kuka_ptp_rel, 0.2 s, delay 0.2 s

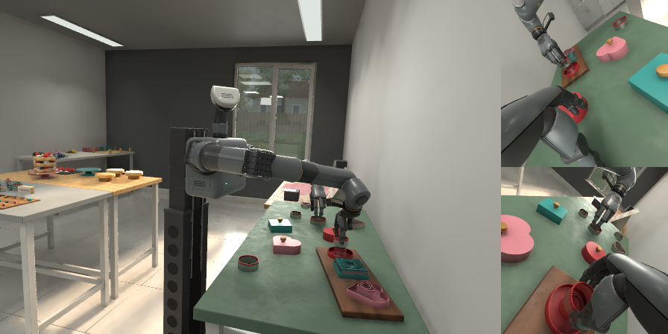R joints 84 41 -82 75 128 -63 -67, 594 -15 94, -1 -1 -100, -27 96 -1, 48, tips 17 14 124, 26 79 125, 6 80 124, -13 42 59. L joints -13 68 10 127 92 -69 -38, 434 313 89, 2 0 -100, -46 89 -1, 91, tips 17 7 124, 28 -100 125, 6 -100 125, -13 -41 66. Torso joints 668. Base. Camera 691 -1133 481, -39 91 -13, 92 40 5

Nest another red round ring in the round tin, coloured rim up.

R: PTP_REL {A1 -0.01, A2 0.13, A3 0.00, A4 0.15, A5 0.02, A6 0.04, A7 -0.01}
R: GRIP(33.9)
L: PTP_REL {A1 -9.28, A2 -5.35, A3 10.11, A4 0.34, A5 2.58, A6 -4.34, A7 -7.05}
L: GRIP(91.0)
